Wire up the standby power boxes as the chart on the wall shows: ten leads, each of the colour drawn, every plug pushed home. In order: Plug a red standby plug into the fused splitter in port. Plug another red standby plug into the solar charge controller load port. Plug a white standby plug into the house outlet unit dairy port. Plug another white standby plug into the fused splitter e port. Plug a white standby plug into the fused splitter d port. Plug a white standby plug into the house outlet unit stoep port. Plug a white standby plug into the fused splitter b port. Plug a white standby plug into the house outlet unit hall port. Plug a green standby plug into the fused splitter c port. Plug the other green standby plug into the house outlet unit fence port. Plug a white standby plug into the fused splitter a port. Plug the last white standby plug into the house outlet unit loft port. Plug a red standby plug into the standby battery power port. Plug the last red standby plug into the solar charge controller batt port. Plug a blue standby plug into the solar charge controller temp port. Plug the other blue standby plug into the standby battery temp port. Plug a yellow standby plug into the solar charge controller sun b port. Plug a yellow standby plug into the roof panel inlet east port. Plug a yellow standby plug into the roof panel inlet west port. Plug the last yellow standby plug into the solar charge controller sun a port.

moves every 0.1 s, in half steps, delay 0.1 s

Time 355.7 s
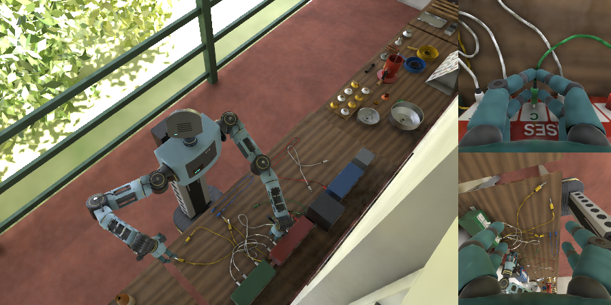C558 R410860353522596516442500582088t519448631i519552631m481552632r481448632e339823391 L542931393491599509569500572000t518508630i519495631m481488631r481512631e521854457

L505498497
L507498496e448494465
L504498499e441492462
Le449494471
L497500507
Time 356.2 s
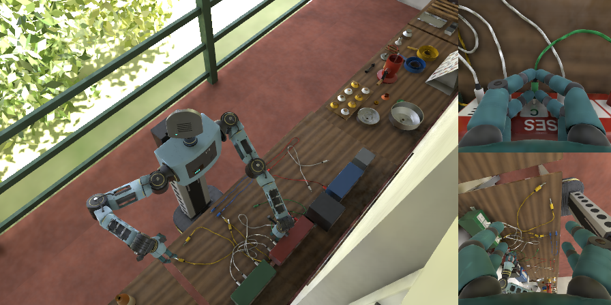C558 R410860353522596516442500582088t519448631i519552631m481552632r481448632e339824391 L544931391491599508569500572000t518508630i519495631m481492629r481508630e515853452

Lm500501500
hold
hold
hold
Lt500504501i500495500m500502501r500498501
hold
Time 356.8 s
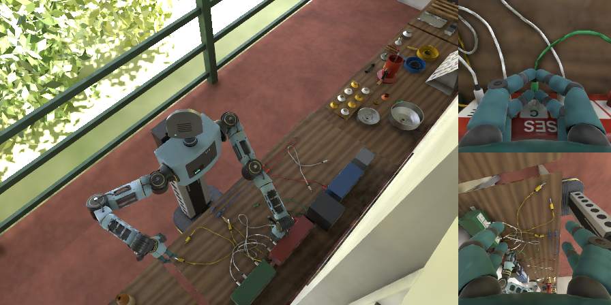C558 R410860353522596516442500582088t519448631i519552631m481552632r481448632e339824391 L544931392491599509569500572000t518508630i519495631m481492630r481507630e510853449

Li500496501m500497501
Li500499500r500497500
Li500501500r500497500
Lt500503500i500499500m500501500r500499500
Lt500496497i500508495m500511495r500491495
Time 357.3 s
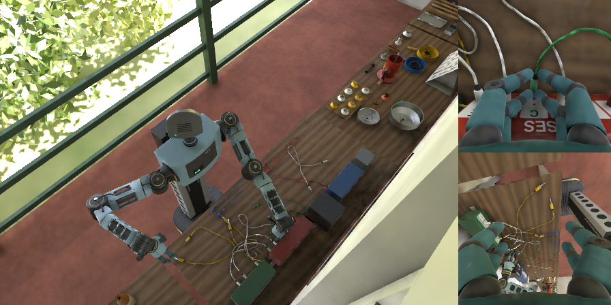C558 R410860353522596516442500582088t519448631i519552631m481552632r481448632e339824391 L544931392491599509569500572005t518512631i519491631m481490631r481505631e510853449

Lt500489494i500518489m500521489r500482489
Lt500484492i500524485m500526485r500476484
Lt500488494i500518489m500524486r500477485
Lt500495498i500508496m500514492r500487492
Lt500502501i500499501m500504498r500497498
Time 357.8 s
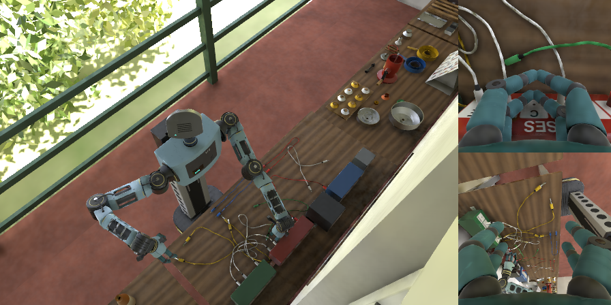C558 R410860353522596516442500582088t519448631i519552631m481552632r481448632e339824391 L544931392491599509569500572000t518508628i519498627m481493630r481503630e510853449

Lt500504502i500495502m500500499r500500499
Lr500500499
Lt500499499i500501499m500505497r500495497
Lt500491496i500513493m500515492r500485491
Lt500486493i500521488m500522487r500478486
Li500518489
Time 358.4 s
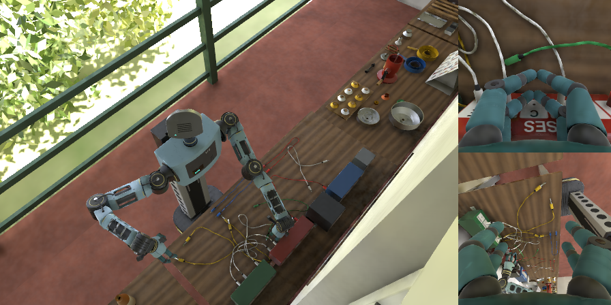C558 R410860353522596516442500582088t519448631i519552631m481552632r481448632e339824391 L544931392491599509569500572000t518509628i519496627m481493629r481504629e510853449

Lt500495498i500509495m500513493r500488493
Lt500501501i500499501m500503499r500497499
Lt500504502i500495502m500498500r500502500
Li500495502
Li500497501m500499500r500501500
Lt500494497i500509496m500510495r500490495
Lt500487494i500519489m500520489r500480489
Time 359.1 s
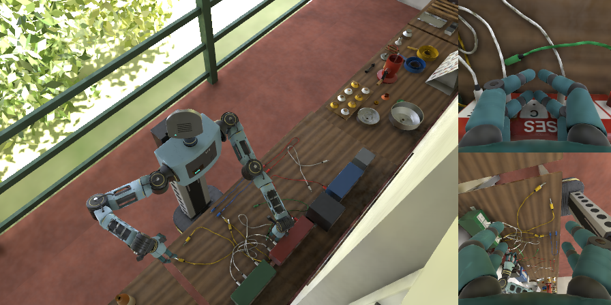C558 R410860353522596516442500582088t519448631i519552631m481552632r481448632e339824391 L544931392491599509569500572002t518512630i519493629m481491629r481506629e510853449

Lt500486493i500520488m500521487r500479487
Lt500491496i500513492m500516491r500485491
Lt500498499i500503498m500506497r500494497
Lt500504502i500495502m500497501r500503501
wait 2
Lt501494497i500508496m500510495r500490495
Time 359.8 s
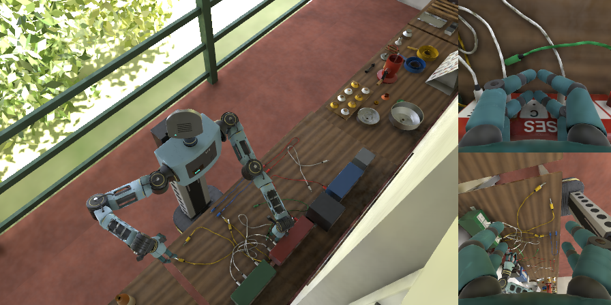C558 R410860353522596516442500582088t519448631i519552631m481552632r481448632e339824391 L544931392491599509569500572001t518511630i519494628m481491629r481506629e510853449

Lt501487493i500519489m500520489r500480488
Lt500486493i500520488m500521488r500479487
Lt500492496i500513493m500516492r500485491
Lt500498500i500503499m500506498r500494498
Lt500504502i500495502m500497501r500503501
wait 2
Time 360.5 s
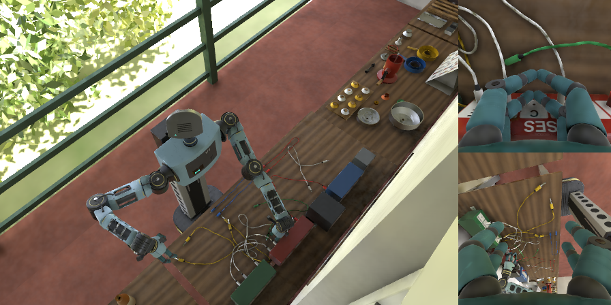C558 R410860353522596516442500582088t519448631i519552631m481552632r481448632e339824391 L544931392491599509569500572000t519511629i519495628m481491629r481506629e510853449

Lt500494497i500508496m500510495r500490495
Lt500487494i500519490m500520490r500480489
Lt500486493i500520488m500521488r500479487
Lt500491496i500513493m500515492r500485491
Lt500498500i500503499m500506498r500494498
Lt500504502i500495502m500497501r500503501
Li500495502
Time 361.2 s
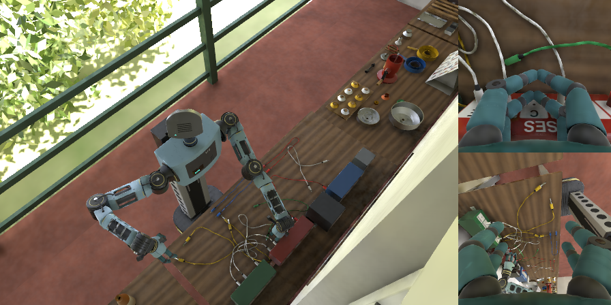C558 R410860353522596516442500582088t519448631i519552631m481552632r481448632e339824391 L544931392491599509569500572000t519509628i519497627m481493628r481504628e510853449

hold
Lt500496498i500505498m500506497r500494497
Lt500489495i500516492m500517492r500483491
Lt500485493i500521488m500522488r500478487
Lt500491496i500513493m500515492r500485492
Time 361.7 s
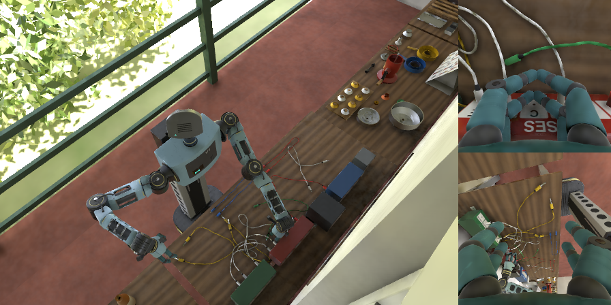C558 R410860353522596516442500582088t519448631i519552631m481552632r481448632e339824391 L544931392491599509569500572000t519508628i519498627m481494628r481504628e510853449

Lt500499500i500503499m500505498r500495498
Lt500504502i500495502m500498502r500502502
Lm500498501r500502501
Lt500501500i500498500r500501500
Lt500493497i500510495m500510494r500490494
Lt500486493i500520488m500520488r500480487
Lt500487493i500519488m500521487r500480487
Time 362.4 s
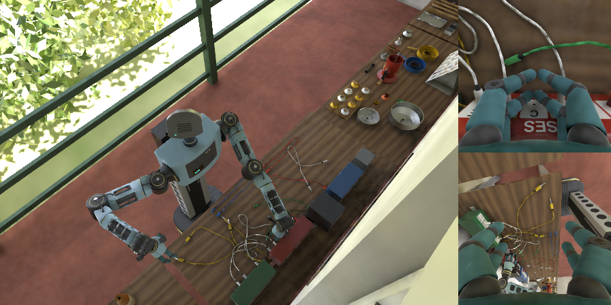C558 R410860353522596516442500582088t519448631i519552631m481552632r481448632e339824391 L544931392491599509569500572000t519510629i519496628m481492628r481505628e510853449

Lt500492496i500512493m500514492r500486492
Lt500499500i500502499m500504498r500496498
Lt500504502i500495502m500497502r500503502
Li500495502
Li500498501m500499500r500501500
Lt500493496i500509495m500511494r500489494
Lt500486493i500519489m500521488r500479488
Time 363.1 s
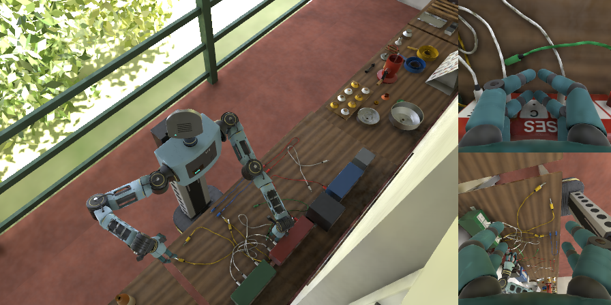C558 R410860353522596516442500582088t519448631i519552631m481552632r481448632e339824391 L544931392491599509569500572002t519512630i519494629m481491629r481506629e510853449

Lt500486493i500519488m500521488r500480487
Lt500495498i500508496m500511495r500489495
Lt500502501i500499501m500501500r500499500
Lt500504502i500495502m500497501r500503501
hold
Lt500499500i500501500m500503499r500497499
Lt500491496i500512494m500514493r500486493
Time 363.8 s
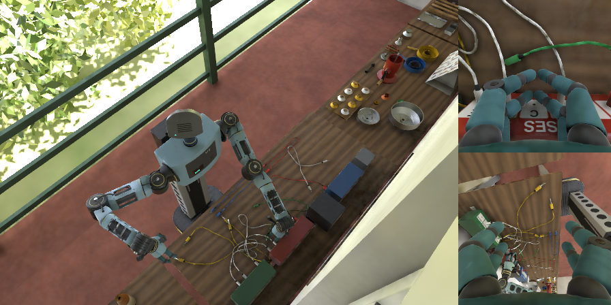C558 R410860353522596516442500582088t519448631i519552631m481552632r481448632e339824391 L544931392491599509569500572002t519512630i519494628m481491629r481507629e510853449

Lt500485493i500521488m500522488r500479487
Li500518489m500520488
Lt500494497i500509495m500511494r500489494
Lt500501500i500499500m500501499r500499499
Lt500504501i500495502m500497501r500503501
Lt500504501i500495502m500497501r500503501
Lt500502501i500498501m500499501r500501501
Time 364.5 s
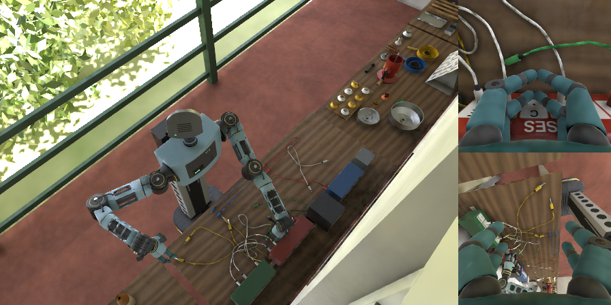C558 R410860353522596516442500582088t519448631i519552631m481552632r481448632e339824391 L544931392491599509569500572000t519511629i519495628m481491628r481506628e510853449

Lt500493497i500510495m500511495r500489495
Lt500486494i500520489m500521489r500479488
Lt500486493i500519488m500521487r500479487
Lt500494498i500509495m500512494r500489494
Lt500501500i500499500m500502499r500498499
Lt500504502i500495502m500497501r500503501
Li500495502
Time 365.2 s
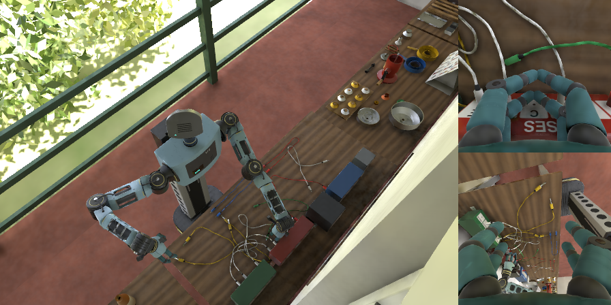C558 R410860353522596516442500582088t519448631i519552631m481552632r481448632e339824391 L544931392491599509569500572000t519509629i519497627m481493628r481505628e510853449

Lt500499500i500501500m500503499r500498499
Lt500491496i500512494m500514493r500486493
Lt500485493i500521488m500521488r500479487
Li500518489
Lt500494497i500509495m500511494r500489494
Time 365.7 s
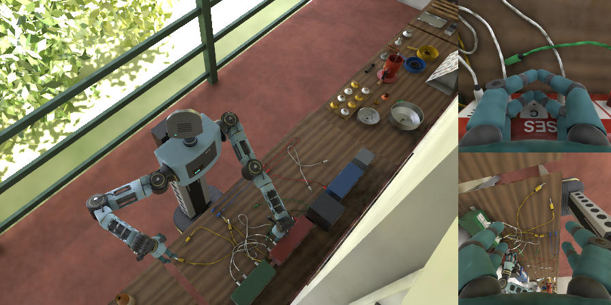C558 R410860353522596516442500582088t519448631i519552631m481552632r481448632e339824391 L544931392491599509569500572000t519509628i519498627m481493628r481504628e510853449

Lt500501500i500499500m500501499r500499499
Lt500504501i500495502m500497501r500503501
Li500495502m500497501r500503501
Lt500499500i500501500m500502499r500498499
Lt500491496i500512493m500514493r500487493
Lt500485493i500521487m500522487r500478487
Lt500488494i500518489m500520489r500480488
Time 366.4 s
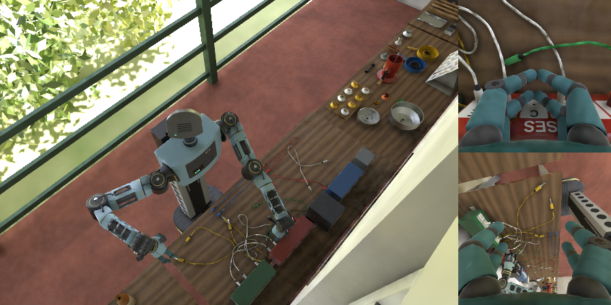C558 R410860353522596516442500582088t519448631i519552631m481552632r481448632e339824391 L544931392491599509569500572000t519509628i519497627m481493628r481505628e510853449

Lt500495498i500509496m500511495r500489495
Lt500501501i500499501m500501500r500499500
Lt500504502i500495502m500497501r500503501
Lm500497501r500503501
Lt500500499i500501499m500502499r500498499
Lt500491496i500512493m500514493r500486493
Lt500485493i500520488m500522488r500478487
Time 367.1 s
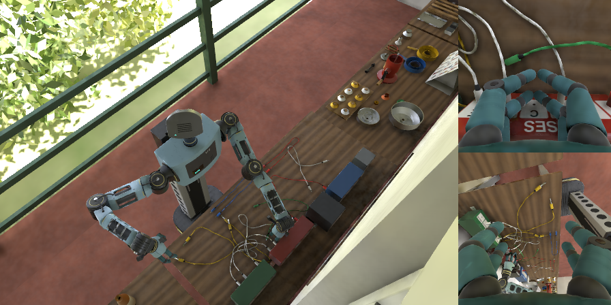C558 R410860353522596516442500582088t519448631i519552631m481552632r481448632e339824391 L544931392491599509569500572000t519511629i519495628m481492628r481506628e510853449

Lt500490496i500515492m500518491r500483490
Lt500497499i500505498m500508497r500492496
Lt500504502i500495502m500498501r500502501
Lt500504502i500495502m500497501r500503501
hold
Lt500495498i500507497m500508496r500492496
Lt500487494i500518491m500519490r500482490
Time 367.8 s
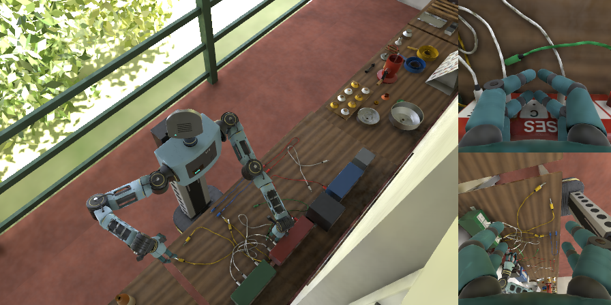C558 R410860353522596516442500582088t519448631i519552631m481552632r481448632e339824391 L544931392491599509569500572003t519512630i519493628m481491629r481507629e510853449

Lt500486492i500520488m500521487r500479487
Lt500491495i500514492m500516491r500484491
Lt500498499i500504498m500506497r500494497
Lt500504502i500495502m500497501r500503501
Lm500497501
hold
Lt500496498i500505498m500507497r500493497
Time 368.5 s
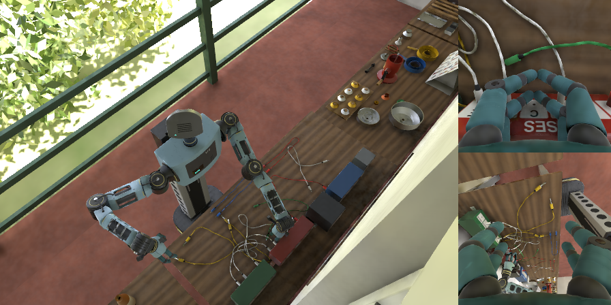C558 R410860353522596516442500582088t519448631i519552631m481552632r481448632e339824391 L544931392491599509569500572000t519511630i519495628m481491629r481506628e510853449

Lt500489494i500516491m500517491r500483491
Lt500485493i500520488m500521488r500479487
Lt500489495i500516491m500518490r500482489
Lt500496499i500506497m500509496r500492496
Lt500503502i500497502m500499501r500501501
Lt500504502i500495502m500497502r500503502
Lm500498501r500502501
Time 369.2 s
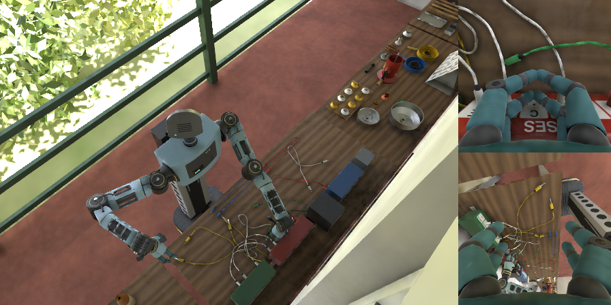C558 R410860353522596516442500582088t519448631i519552631m481552632r481448632e339824391 L544931392491599509569500572000t519509629i519497628m481493628r481505628e510853449

Lt500497499i500505498m500506497r500494497
Lt500489494i500516491m500517490r500484490
Lt500485492i500521487m500521487r500479486
Lt500491495i500513492m500515491r500485491
Lt500498500i500503499m500505498r500495498
Lt500504502i500495503m500497502r500503502
Li500495502r500503501
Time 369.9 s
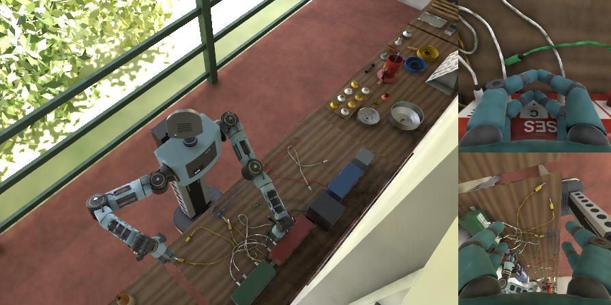C558 R410860353522596516442500582088t519448631i519552631m481552632r481448632e339824391 L544931392491599509569500572000t519509628i519497627m481493628r481504628e510853449

Lm500498501
Lt500496498i500506497m500507497r500493497
Lt500488495i500517491m500517491r500483491
Lt500485493i500521488m500522487r500479487
Lt500489494i500516490m500518489r500482489
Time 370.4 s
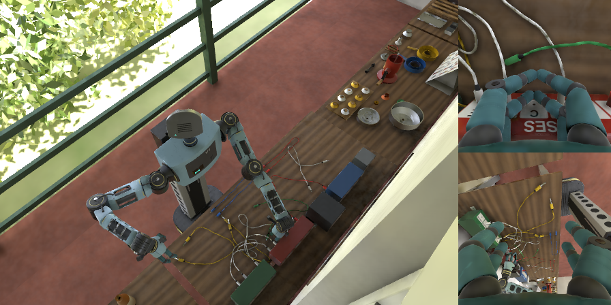C558 R410860353522596516442500582088t519448631i519552631m481552632r481448632e339824391 L544931392491599509569500572000t519509629i519497627m481493628r481504628e510853449

Lt500496498i500506496m500509495r500492495
Lt500503501i500496501m500499500r500502501
Lt500504502i500495502m500497501r500503502
Lr500502501
Lt500497499i500505498m500506497r500494497
Lt500489494i500516491m500517491r500483490
Lt500485493i500521488m500521488r500479487
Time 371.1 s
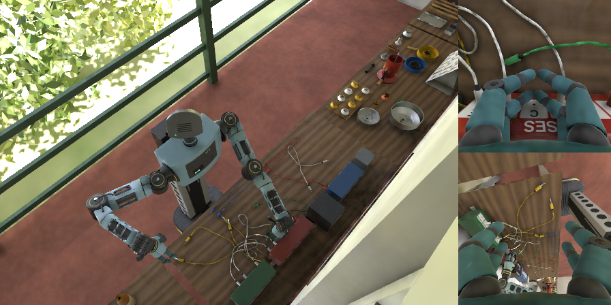C558 R410860353522596516442500582088t519448631i519552631m481552632r481448632e339824391 L544931392491599509569500572001t519511630i519494628m481491629r481506629e510853449

Lt500491496i500512493m500514492r500486492
Lt500499500i500502499m500505498r500496498
Lt500504501i500495502m500497501r500503501
Lt500504501r500503501
Lt500502500i500498501m500499500r500501500
Lt500493497i500509496m500511495r500489495
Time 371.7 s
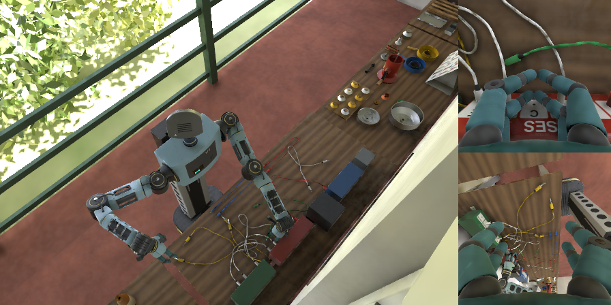C558 R410860353522596516442500582088t519448631i519552631m481552632r481448632e339824391 L544931392491599509569500572002t519512629i519494628m481491629r481507629e510853449

Lt500486494i500519489m500521489r500480488
Lt500486494i500519489m500521489r500480488
Lt500493497i500511494m500513493r500487493
Lt500500501i500502499m500503498r500496498
Lt500504502i500495502m500497501r500503501
Lm500497501
Lt500501500i500499500m500501500r500499500
